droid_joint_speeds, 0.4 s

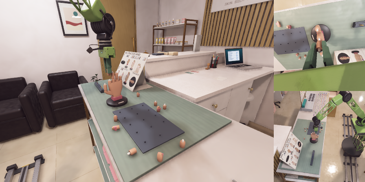R joints -19 39 93 0 48 24, 856 266 202, 0 -1 -100, 10 100 -1, 17. Torso joints 690. Base. Camera 525 -340 362, 61 70 -37, 74 -67 -3

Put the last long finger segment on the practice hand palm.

[0.00, 0.02, 0.02, 0.00, -0.03, 0.00, 1.00, 0.000, 0.000, 0.000, 0.000]
